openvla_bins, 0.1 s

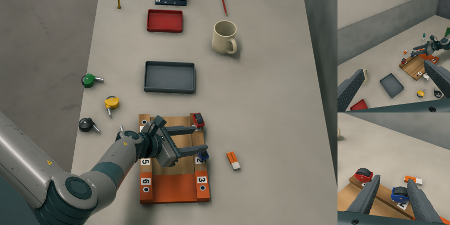R 81 78 1529, 73 -4 69, 47 76 -45, 58. L -220 -500 1401, 68 70 19, -54 67 -51, 128. Camera 1392, 3 -58 -81

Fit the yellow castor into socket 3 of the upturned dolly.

115 116 136 136 105 116 115 128 128 128 128 128 128 255
